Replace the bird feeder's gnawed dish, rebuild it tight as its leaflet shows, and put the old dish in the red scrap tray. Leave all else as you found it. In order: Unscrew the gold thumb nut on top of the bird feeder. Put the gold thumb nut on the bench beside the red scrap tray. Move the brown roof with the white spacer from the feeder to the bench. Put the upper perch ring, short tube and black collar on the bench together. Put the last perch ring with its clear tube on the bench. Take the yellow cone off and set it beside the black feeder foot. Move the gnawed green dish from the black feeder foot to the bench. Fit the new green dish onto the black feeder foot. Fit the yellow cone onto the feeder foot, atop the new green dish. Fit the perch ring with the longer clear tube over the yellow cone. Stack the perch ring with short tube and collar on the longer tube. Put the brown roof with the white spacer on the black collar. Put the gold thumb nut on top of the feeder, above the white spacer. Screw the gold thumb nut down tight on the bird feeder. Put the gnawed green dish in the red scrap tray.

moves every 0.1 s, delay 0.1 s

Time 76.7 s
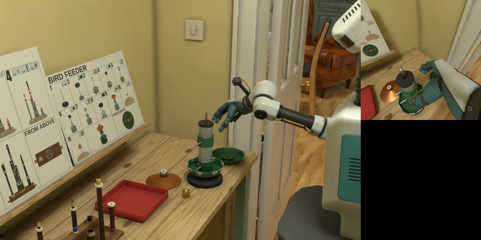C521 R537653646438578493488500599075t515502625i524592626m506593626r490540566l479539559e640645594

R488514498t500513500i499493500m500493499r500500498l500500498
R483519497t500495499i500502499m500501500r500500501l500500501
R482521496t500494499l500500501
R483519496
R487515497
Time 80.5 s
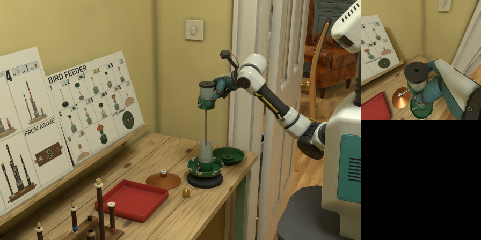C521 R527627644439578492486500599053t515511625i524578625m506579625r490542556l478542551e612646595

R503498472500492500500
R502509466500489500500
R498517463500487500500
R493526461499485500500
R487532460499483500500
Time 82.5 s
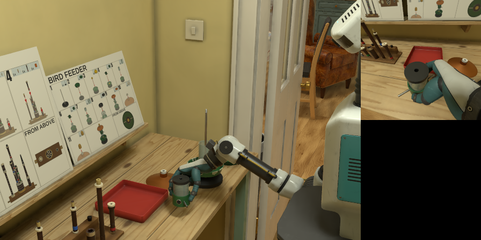C521 R502694584468578447415501552053t515511625i524578625m506579625r490542556l478542551e604675553

R500513499
R500506499
hold
hold
hold
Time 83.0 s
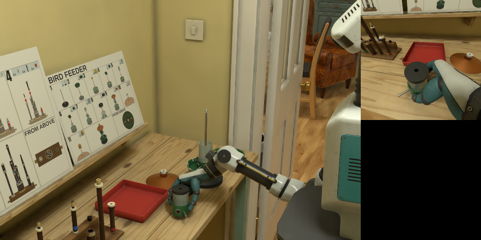C521 R502700584468578446414500552053t515511625i524578625m506579625r490542556l478542551e604675552

R501500499
R501503499501500499500
R501505499
R500505499
R500505499501500500500
R500504498
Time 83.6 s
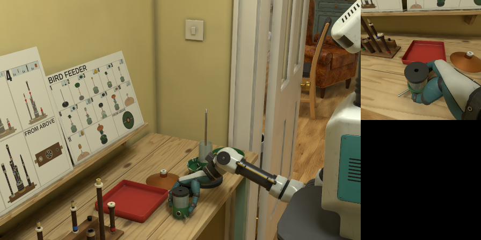C521 R502702584468579447414500552053t515511625i524578625m506579625r490542556l478542551e604676552

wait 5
R500499499
hold
hold
Rt501506500i500497500m500497500
Rt499500500i500500501m500500501
Rt500498500i500502500m500502500
Rt500496500i500504500m500504500
R501496501t500490500i500513499m500512499r500499502l500499502
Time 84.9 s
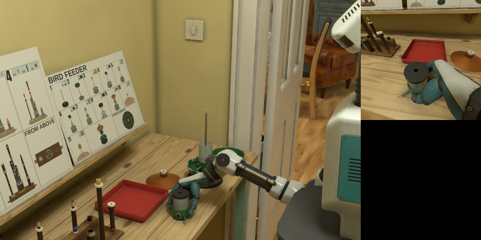C521 R502704584468579448414500552058t515508625i524580626m506581626r490542556l478542551e604676551

R503492503t500489500i500514500m500514500r500497503l500499504
R506485508t500494500r500499506l500499503
R510479512m500504500r500499504l501498503
R516472516501503500500r500500503l501498503
R524469518500507500500r500500502l501499503
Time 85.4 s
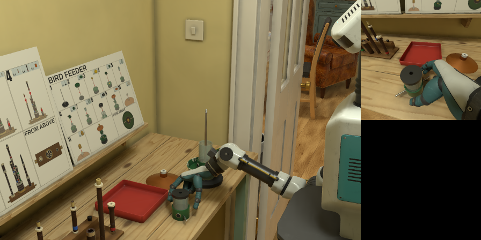C521 R506696589468579448415500553081t515499625i524594626m506595626r490540562l479539556e608675557

R534470517500512500500r500500502
R542474515500516500500r500500502l500500502
R544480510500519500500r500500502
R544484508500520500500
R541487509499520501500r500500501
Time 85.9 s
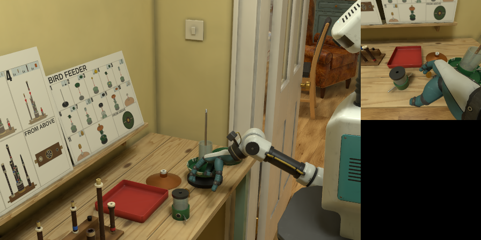C521 R526685597455579460434500575081t515499625i524594626m506595626r490540565l478539559e633672564

R539490513499520501500
R537492519500520500500
R534494524500520500500
R528497532500519500500
R522499540499517501500
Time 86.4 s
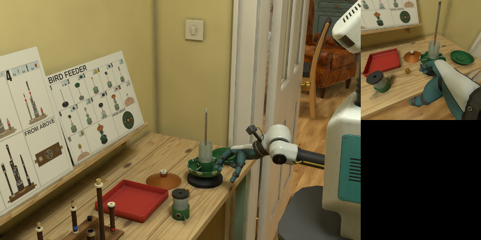C521 R544681609443579477463500593081t515499625i524594626m506595626r490540566l478539559e657657574

R513497548499513500500
R506492553500510500500
R497486554
R491484552500501500500
R486484547500499500500
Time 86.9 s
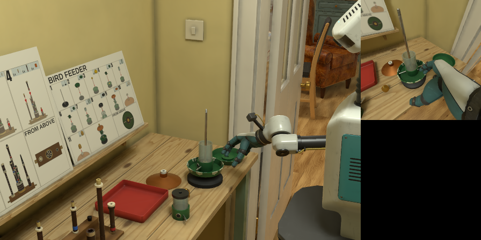C521 R546678635440579485476501597081t515499625i524594626m506595626r490540566l478539559e657641589

R485488540501498500500
R484496528501498500500
R484503517
R486507506
R491506501
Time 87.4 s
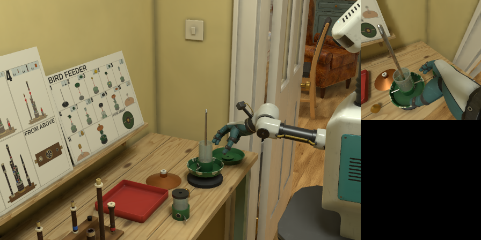C521 R538677648440578483473500596081t515499625i524594626m506595626r490540566l478539559e642651589

R496503499
hold
R500499498500500500500
hold
hold
R497502498t500502500i500499500m500499500
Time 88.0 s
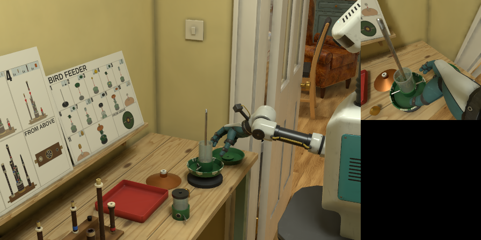C521 R537678648440579483473500596081t515499625i524594626m506595626r490540566l478539559e640653587

R493507497500499500500t500514501i499493501m500493500r500501498l501501499
R487516495t500504500i500498500m500498499r500501500l500501500
R481521493t500516500i500492500m500492499r500500498l500501499
R480524492t500494499i500502499m500502500r500500501l500500501
R483520493
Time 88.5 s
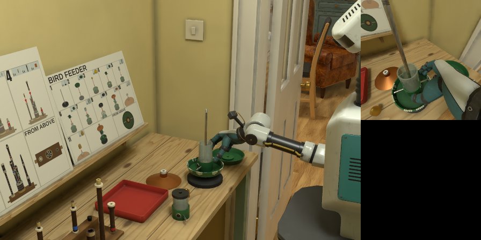C521 R530687646441579482472501596062t515511625i524588626m506588625r490540564l478540559e629661581

R489514495
R493508497
R496503498
R499500498
hold
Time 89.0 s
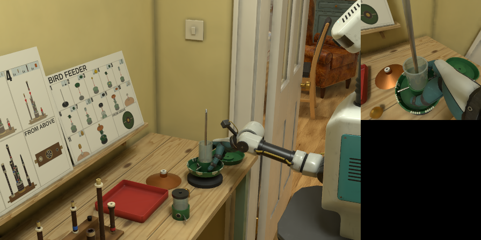C521 R527692645441579483472500596075t515501624i523592625m506592625r490541566l479539560e624665577

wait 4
R501497499
hold
hold
hold
Rt500505500i500494500m500495500
hold
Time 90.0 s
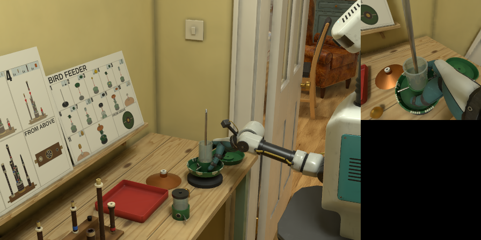C521 R527691645441579483472500596073t515502624i523590625m506591625r490541566l479539560e624664578

Rt500505500i500494500m500495500
Rt500505500i500494500m500495500
R500498499t500505500i500495500m500495500
Rt500504500i500495500m500495500
Rt500504500i501500500m500495500
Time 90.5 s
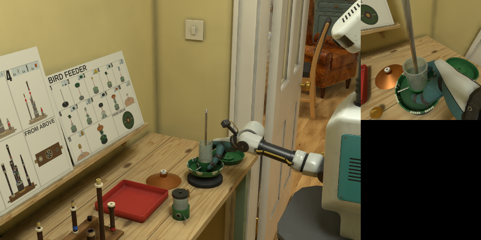C521 R527691645441579483472500596057t515510624i523582625m506582625r490541566l479539560e624664578

Rt500499500m500495500
Rt500499500m500498500
Rt500505500i499497500
Rt500510500i499495500m500496499r500500498l500500498
Rt500513499i499494500m500494499r500500497l501500497
R500497499
R500494499t501512499i500493500m500493499r500500497l501501497
R500488499m500493498r500500497
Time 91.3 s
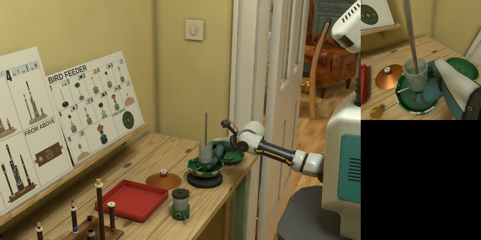C521 R527691645441579483472501596054t515512624i524581625m506580626r490540563l479539557e624664578

R501482499l500500498
R501476499r500500497l500500498
R501469499
R500460499i499494499r500501497l500501498
R500452499
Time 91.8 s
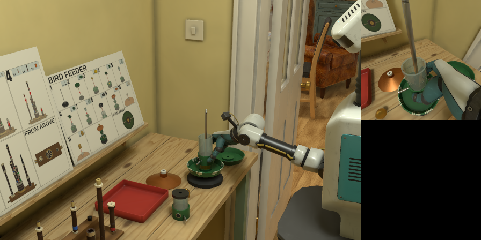C521 R527681645441579483472500596053t515511625i524580626m507579625r490540559l479540553e626661582

R500445498
R500441499r499501499l500501498
R500440499
R500439499
R501440498r500501499
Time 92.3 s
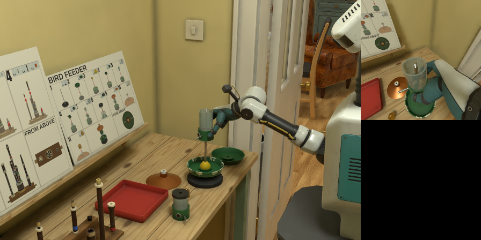C521 R527654645441579483473500596053t515511625i524580625m507579625r490542556l478542551e625650592

R501443498
R500451498
R500458498
R499468495500499500500
R499477489500497501500
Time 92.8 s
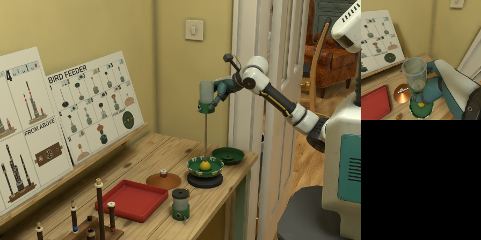C521 R527629645441579483472500596053t515511625i524580625m507579625r490543556l478542550e618642598

R498488480500495501500
R497497471500493500500
R496507464500491500500
R495518459500490500500
R495528459500488500500
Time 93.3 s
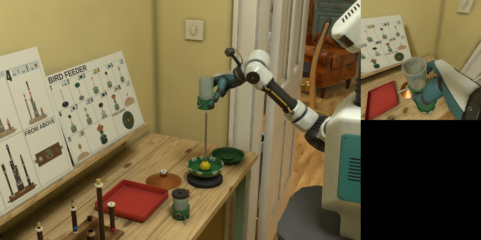C521 R525628633442578476462500592053t515511625i524580625m507579625r490543556l478542550e621644597

R494537460500487500500
R495543463500486500500
R495546466500486500500
R496547469500487500500
R496549470500487501500
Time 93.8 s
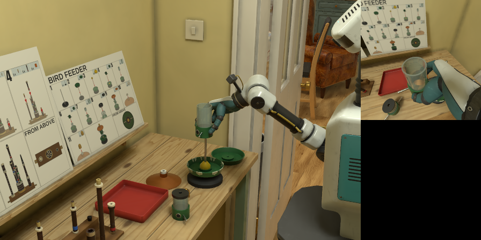C521 R523649614450578464442500581053t515511625i524580625m507579625r490543556l478542550e627656587

R496551472500487501500
R496551475500488500500
R496553478500489500500
R497552481500491500500
R499551486500494500500
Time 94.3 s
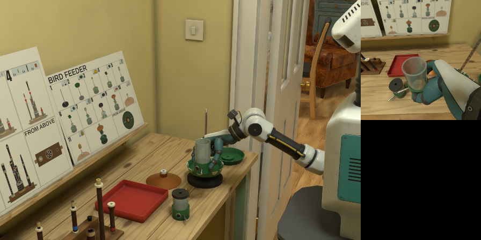C521 R521676601458578454426500568053t515511625i524580625m507579625r490543556l478542550e628668572

R499545491500496500500m499494500
R500538495
R500529497
R501521498
R500514499
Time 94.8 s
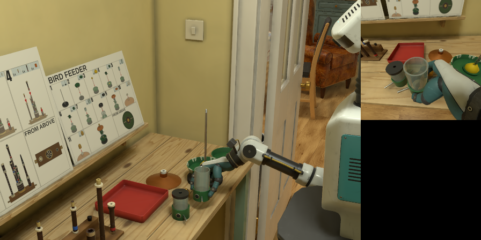C521 R520697598460578452423500564053t515511625i523580625m506579626r490543556l478542550e627673564

R500507499
hold
hold
hold
R500501499501500499500
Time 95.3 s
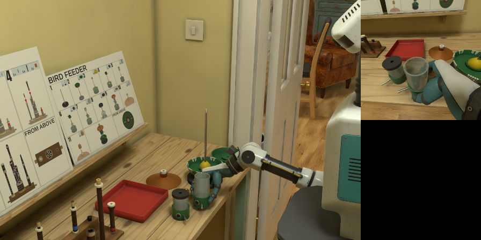C521 R520700598460578452423500564053t515511625i523580625m506579626r490543556l478542550e627673563

R500504499
R500506498501500499500
R500505498502500499500
R500503499
hold
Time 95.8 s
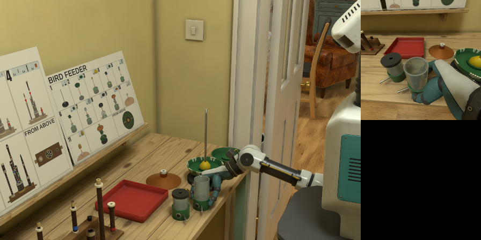C521 R520703597462580454423500564053t515511625i523580625m506579626r490543556l478542550e626674561

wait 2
Rt500506500i500497500m500497500
Rt501500500i500499500m500499500
Rt500498500i500502500m500502500
Rt500496500i500504500m500504500
R501496500t500491500i500511500m500513499r500499502l500499501
R503493502t500489500i500512500m500514499r500497503l501498505
R506487505t500493500r500498506l500499504
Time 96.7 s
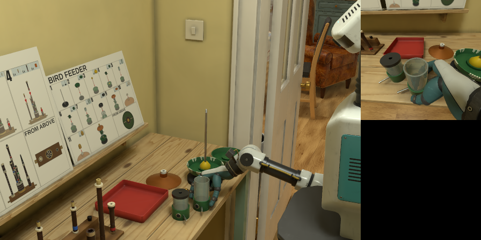C521 R521702598461580454423500564075t515501625i524591626m506591626r490541558l478541552e626674562

R508483508m500504500r500499504l501498504
R509480510l500499504
R509481510r500500502l501499504
R507484508500501500500m501499500r500500502
R504490505r500500502
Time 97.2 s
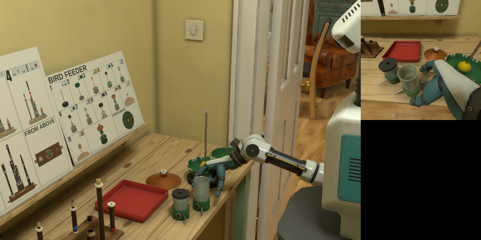C521 R525694603461580454423500564081t515499625i524594625m506595626r490540563l479539559e632669570

Rr500500502l500500501
Rr500500502
R500498499r500500502
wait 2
Ri500501500m500499500
Rt500498500i498504500m499487497
Rt500494500i495508500m498464483
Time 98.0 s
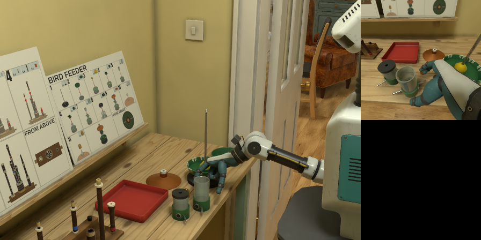C521 R525693604461580454424500565081t515499625i524595625m507593625r490540566l479539560e633668571

Rt500491499i493509499m499454460
Rt500492498i494506498m501468456
Rm501487473
hold
Rm500499495
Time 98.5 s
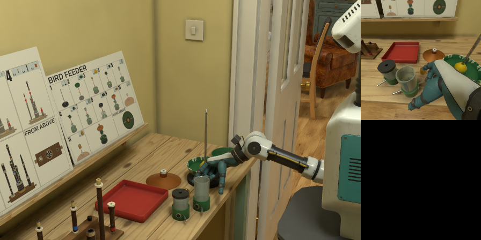C521 R525693604461580454424500565071t515488623i516605624m506544579r490540566l479539560e633668571

hold
hold
Rt501502501i500498501
R502497501500501499500t500517502i499482502
R506494503501502499500i500483502
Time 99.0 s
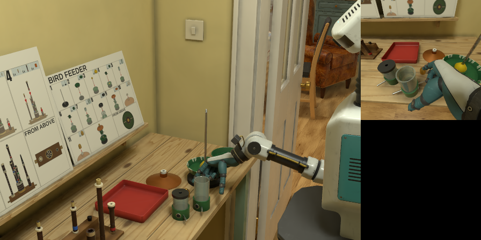C521 R525693604461580454424500565070t515489623i515604624m506543575r490540566l479539560e633668571

R512489507501504499500i500488500
R517486511501505498500t500508499i500492499
R523480517502508497500t500503500i500497500
R528476521503510496500t500505500i500496500
R530472527503512496500t500504500i500495500m500500499
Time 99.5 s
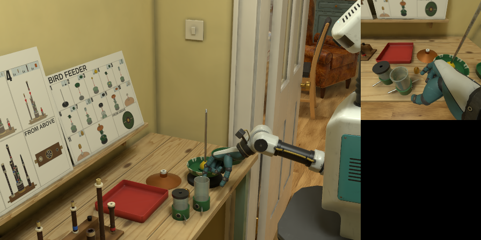C521 R534687610460582460430501572041t515508625i515585625m506543575r490540566l479539560e645658580

R528471532503514495500t500501500i500498500m501500500
R521473536503515495500t501508499i501490499m500500499r500500499l500500499
R513475539504515495500t500501500i500501500m500500501r500501500l501500500
R501482542504515495500i500503500r500500501
R489487542504514495500r500500501
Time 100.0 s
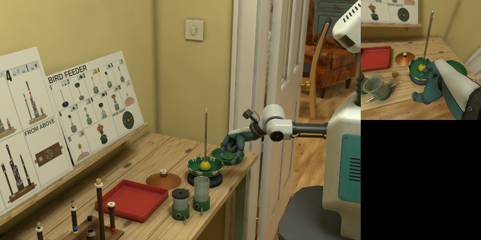C521 R545674629459588475450501587033t515514624i515579625m506543574r490540566l479539559e653637594

R479497537503512496500
R473503533502510496500t500499500m500500499
R474511523502507497500
R478514513502505498500
R487514504
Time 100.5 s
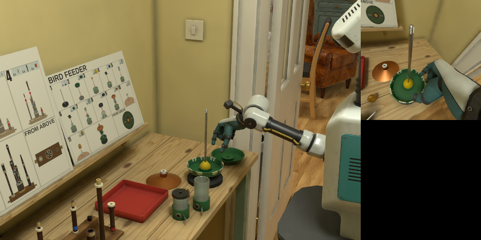C521 R535676646461591485466501594036t515511625i515582625m506544574r490540566l479539560e625658585

R492510500501501499500
R497504498
hold
R500498498500500500500
hold
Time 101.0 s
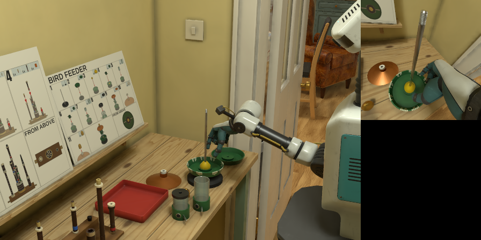C521 R532679647462591487468500595036t515511625i515582625m506543574r490540566l479539560e620660583

hold
R498502498t500503500i500496500
R496507497t501517498i501483498m500500498r500500498l500501498
R492516495t500506500i500494500m500501500r500500499l500501500
R490522494500500501500t502520496i502482496m500500498r500500498l500500498
R489523494t499493501i499507501m500500501r500500501l500500501
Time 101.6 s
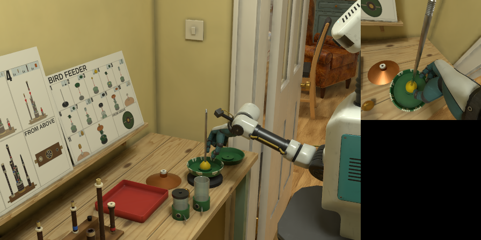C521 R530684646462591486468501595021t515522624i516572625m506544573r490540565l479539559e617663580

R491520495i499509501
R494513497t499488501m500500502
R496509497
hold
hold
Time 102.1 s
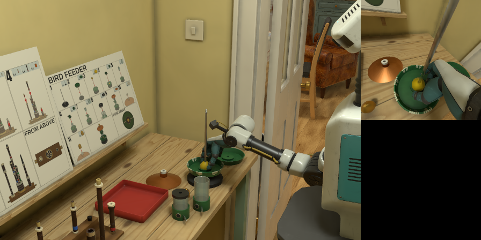C521 R526693645461591486468501595030t515516624i515578625m506544574r490540566l479539559e613665576

R501498499
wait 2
Rt500506500i500495500
hold
Ri500495500
Rt500504500i500495500
